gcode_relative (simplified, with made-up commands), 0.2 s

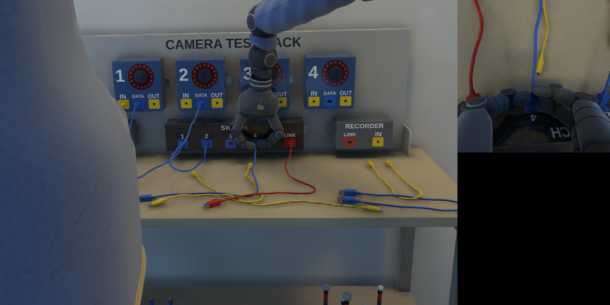R 946 -440 850, 16 8 -98, 12 99 10, 6, tips 0 -17 159, 15 8 159, -15 15 160. Camera -501 -283 1294, 95 -5 -30, -7 -100 -3

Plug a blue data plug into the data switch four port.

G91 G1 X-1.3 Y-0.9 Z0.5 A0.0 B0.0 C0.0 S0.0
M100 (thumb) 0.0 -2.9 2.1
M100 (index) 0.0 1.9 1.6
M100 (middle) 0.0 1.6 0.9
